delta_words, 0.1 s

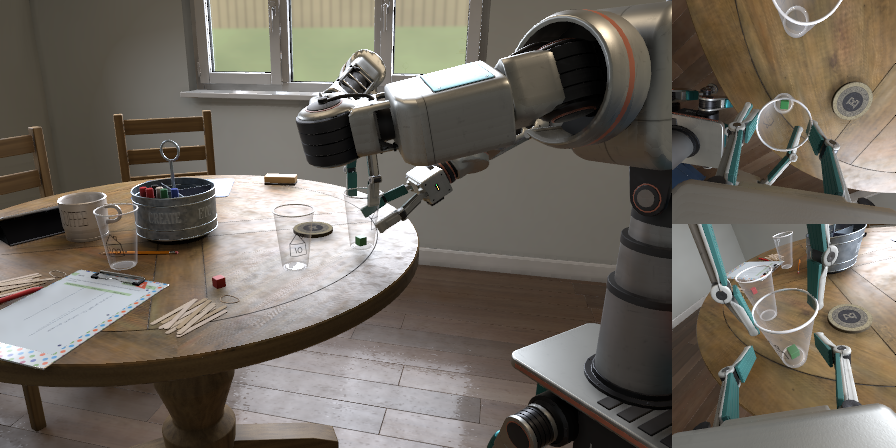R 86 399 1211, -84 50 -21, -25 0 97, 100. L 57 344 1216, 0 100 0, -49 0 87, 80. Camera 481, 0 32 95, 100 1 0

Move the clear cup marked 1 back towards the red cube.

R right 34 up 21 away 9 tipaway 0 L left 46 up 8 away 29 tipaway 0 close 4
